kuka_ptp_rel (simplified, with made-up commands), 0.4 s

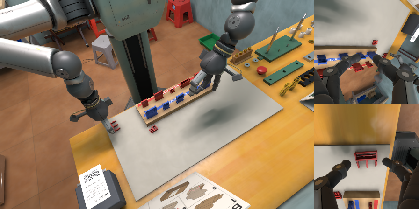R joints 120 63 -129 129 -72 2 -32, 401 -317 54, 1 0 -100, -100 -6 -1, 60, tips 0 -40 145, 23 101 131, 0 38 146, -23 100 132. L joints 119 34 -122 106 -33 27 -83, 535 14 172, 0 -57 -82, 23 -80 55, 22, tips 0 21 145, 23 -102 129, 0 -19 147, -23 -102 129. Torso joints 660. Base. Camera 841 -244 646, -56 20 -80, 48 87 -12

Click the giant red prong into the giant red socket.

R: PTP_REL {A1 -0.15, A2 -0.27, A3 0.10, A4 -0.11, A5 0.11, A6 0.03, A7 0.16}
R: GRIP(60.5)
L: PTP_REL {A1 0.04, A2 0.18, A3 -0.11, A4 -0.11, A5 -0.06, A6 0.20, A7 -0.25}
L: GRIP(21.7)
